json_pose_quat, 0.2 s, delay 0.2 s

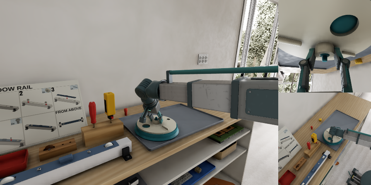R 748 11 62, 23 -48 -85, 90 44 0, 41. Base. Camera 191 469 397, 82 -52 -25, -54 -84 -1
{"arm": {"position": [0.748, 0.011, 0.062], "rotation": [0.233, 0.508, 0.816, -0.146], "gripper": 0.041}, "base": [0.000, 0.000, 0.000]}

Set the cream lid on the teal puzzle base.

{"arm": {"position": [0.748, 0.011, 0.061], "rotation": [0.232, 0.508, 0.816, -0.147], "gripper": 0.052}}
